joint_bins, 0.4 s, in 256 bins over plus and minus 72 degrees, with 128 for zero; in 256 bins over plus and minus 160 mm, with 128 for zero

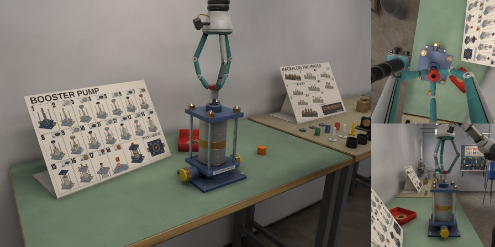R joints 132 -7 -104 84 131 -78 104, 486 210 294, 0 0 -100, 93 -38 0, 28, tips 0 -18 199, 18 11 199, -18 11 199. Torso joints 317. Camera -149 811 458, 75 -58 -31, -61 -79 1

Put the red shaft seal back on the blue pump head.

124 128 125 133 124 134 131 19 128 127 128 130 129 129 126 129 129 128
